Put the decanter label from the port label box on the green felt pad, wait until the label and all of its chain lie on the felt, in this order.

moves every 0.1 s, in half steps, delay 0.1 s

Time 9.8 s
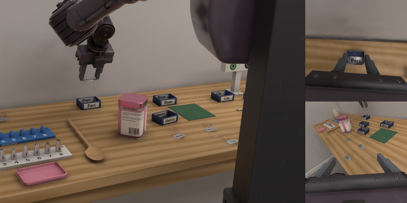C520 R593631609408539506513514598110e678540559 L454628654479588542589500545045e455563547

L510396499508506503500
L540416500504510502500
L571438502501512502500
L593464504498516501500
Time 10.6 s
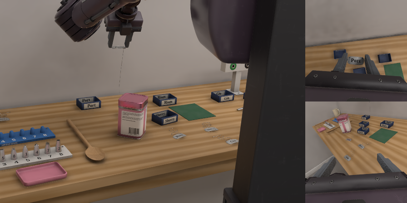C520 R593632609408539506513514598110e678540559 L480602655485586549596501528045e459561553

L606498503497518497500e552508532
L606500503497518500500
L606500503497518500500
L606500503499518498500
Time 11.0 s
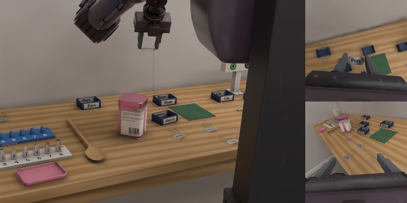C520 R593631609408539506513514598110e678540559 L504602656493587549599501514045e470562560

L603506503499518498500
L594524501497516500500
L581542501496512498500
L554562501493508498500
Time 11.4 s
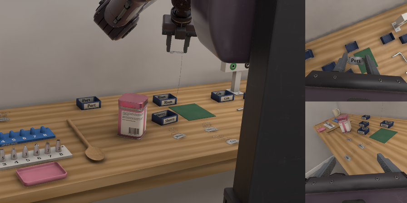C520 R593632609408539506513514598110e678540559 L527605658499588548600501501045e481561566

L528574499493502498500
L513572494494500500500
L509566489497500500500
L508560488
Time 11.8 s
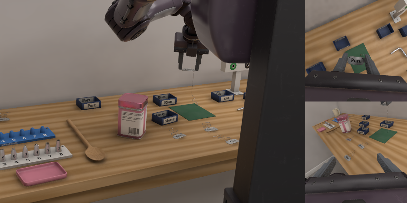C520 R593632609408539506513514598110e678540559 L536620658501590543600500497045e487563567

L508558485
L508558485
L511556488e515516493
L511558488
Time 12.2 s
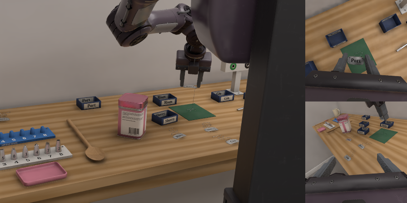C520 R593631609408539506513514598110e678540559 L539634656501591542600500497045e488566565

L511556485
L509548486
L509542486
L511532485
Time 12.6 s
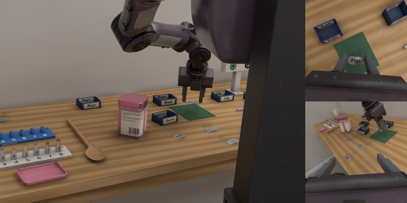C520 R593632609408539506513514598110e678540559 L541647653501591542600500497045e491569563

L514526485
L508520491
L502514493
hold
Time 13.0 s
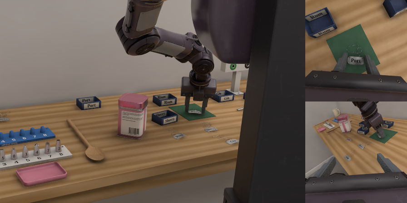C520 R593631609408539506513514598110e678540559 L544653651501590543600500498045e493570563

hold
L497500497
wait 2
L497500497500500500510
hold
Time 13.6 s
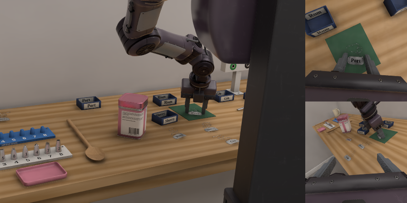C520 R593631609408539506513514598110e678540559 L544654651501590543600500497045e494570563

hold
hold
L500500497
hold
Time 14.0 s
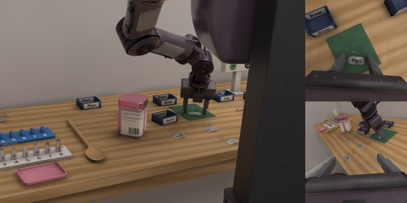C520 R593631609408539506513514598110e678540559 L544654651501590543600500498055e493570563

L500494497
L499484496
L499468493500500500504
L498450486
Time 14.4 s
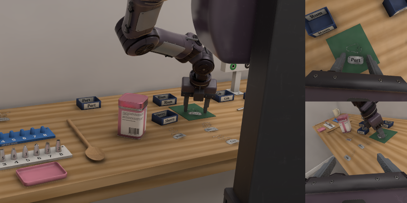C520 R593632609408539506513514598110e678540559 L544652651501591542600500497055e493570562

L498438473500500500524
L497428457
L498422449500500500540e477516477
L498424449500500500535e490520477
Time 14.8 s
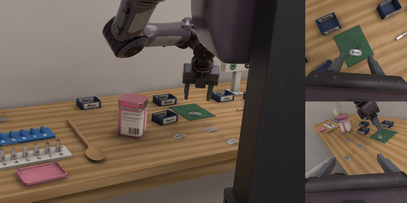C520 R593631609408539506513514598110e678540559 L544638644501590543600500497069e486571560

L499434456497500500531
L498446464
L498462473500500500506
L497476481
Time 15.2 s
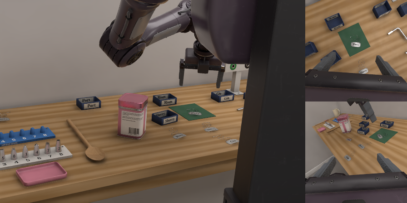C520 R593631609408539506513514598110e678540559 L544624635502591542600500497110e485576555

L496486490
hold
L500498497
hold
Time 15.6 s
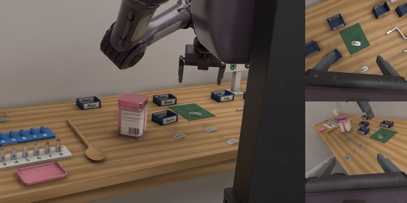C520 R593631609408539506513514598110e678540559 L543622634501590543600500497110e485577554

hold
hold
hold
hold
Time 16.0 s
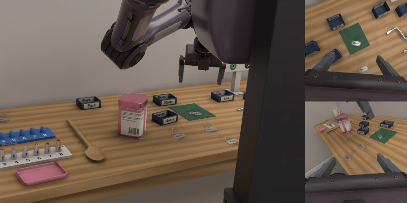C520 R593631609408539506513514598110e678540559 L544622634501591542600500497110e485577554

hold
hold
hold
hold
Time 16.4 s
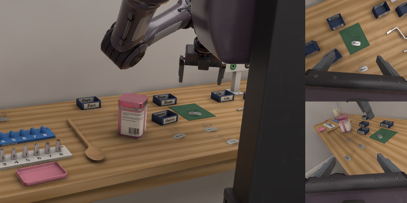C520 R593631609408539506513514598110e678540559 L544622634501591542600500497110e486577554

hold
hold
hold
hold
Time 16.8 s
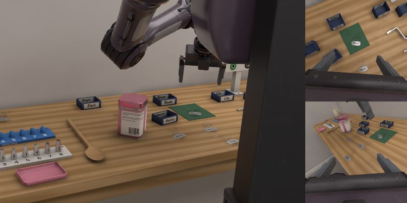C520 R593632609408539506513514598110e678540559 L544622634501591542600500497110e486577554

hold
hold
hold
hold
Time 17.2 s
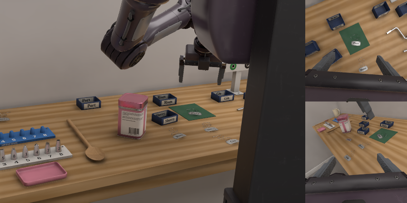C520 R593632609408539506513514598110e678540559 L544622634501591542600500497110e486577554

hold
hold
hold
hold
